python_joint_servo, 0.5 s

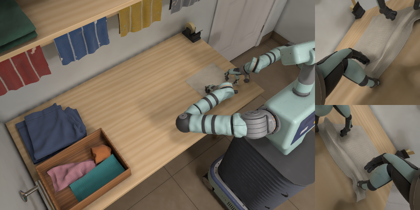R joints 62 46 -61 130 69 -107 105, 428 -68 838, -4 -2 -100, 95 30 -4, 36, tips 12 15 104, 18 64 106, 4 64 105. L joints 61 50 -67 132 59 -104 112, 425 88 812, 1 0 -100, -98 21 -1, 55, tips 13 -7 105, 18 -73 105, 4 -78 105. Torso joints 190. Base. Camera -103 896 2052, 44 -34 -83, -60 -80 2
right.servo_j([1.090, 0.807, -1.065, 2.268, 1.204, -1.873, 1.833])
right.gripper.move(0.036)
right.move_thumb(0.012, 0.015, 0.104)
right.move_index(0.018, 0.064, 0.106)
right.move_middle(0.004, 0.064, 0.105)
left.servo_j([1.058, 0.867, -1.170, 2.300, 1.032, -1.816, 1.949])
left.gripper.move(0.055)
left.move_thumb(0.013, -0.007, 0.105)
left.move_index(0.018, -0.073, 0.105)
left.move_middle(0.004, -0.078, 0.105)
torso.move(0.190)
base.move(0.000, 0.000, 0.000)

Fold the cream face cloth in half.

right.servo_j([1.109, 0.813, -1.048, 2.239, 1.227, -1.904, 1.890])
right.gripper.move(0.034)
right.move_thumb(0.012, 0.016, 0.104)
right.move_index(0.018, 0.063, 0.106)
right.move_middle(0.004, 0.063, 0.105)
left.servo_j([1.109, 0.874, -1.129, 2.311, 1.147, -1.886, 2.006])
left.gripper.move(0.021)
left.move_thumb(0.014, -0.034, 0.099)
left.move_index(0.017, -0.054, 0.103)
left.move_middle(0.004, -0.067, 0.104)
